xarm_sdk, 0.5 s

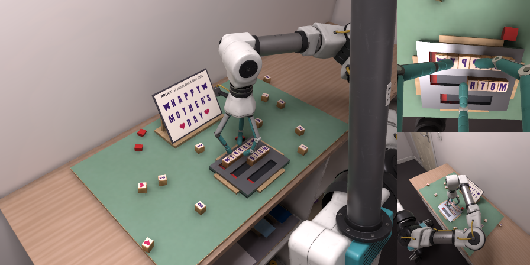R 470 -143 69, -2 -3 -100, -44 -90 4, 39, tips 0 -25 199, 23 13 200, -23 13 199. Base. Camera 17 447 780, 54 -52 -66, -69 -72 0
arm.set_servo_cartesian([470.1, -143.2, 68.6, 177.8, 0.3, -26.1])
arm.set_gripper_position(191)
arm.move_thumb(0.0, -25.4, 199.0)
arm.move_index(22.7, 13.4, 199.9)
arm.move_middle(-23.1, 12.9, 199.4)
base.move(0.0, 0.0, 0.0)

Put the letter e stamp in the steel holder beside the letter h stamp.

arm.set_servo_cartesian([555.7, -104.5, 67.9, 179.4, 0.1, -81.7])
arm.move_thumb(0.0, -25.6, 199.0)
arm.move_index(22.4, 13.2, 199.8)
arm.move_middle(-22.9, 12.9, 199.4)
base.move(0.0, -0.1, 0.0)
